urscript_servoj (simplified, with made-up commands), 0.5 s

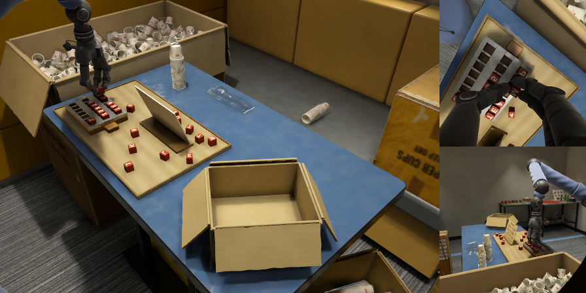R joints -29 126 19 116 -61 20 145, 643 -508 845, 4 1 -100, 99 -14 3, 10, tips 0 -17 176, 15 9 175, -15 21 179. Torso joints 485. Base. Camera -432 -1117 1492, 77 13 -62, 16 -99 0
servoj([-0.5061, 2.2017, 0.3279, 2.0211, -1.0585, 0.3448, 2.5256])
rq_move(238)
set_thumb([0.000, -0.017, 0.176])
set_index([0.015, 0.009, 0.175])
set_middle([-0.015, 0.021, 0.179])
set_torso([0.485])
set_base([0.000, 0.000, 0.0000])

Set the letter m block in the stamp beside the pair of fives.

servoj([-0.5063, 2.1993, 0.3556, 2.1284, -1.0483, 0.3027, 2.6406])
rq_move(255)
set_thumb([0.000, -0.010, 0.173])
set_middle([-0.015, 0.010, 0.175])
set_base([0.000, 0.000, -0.0003])
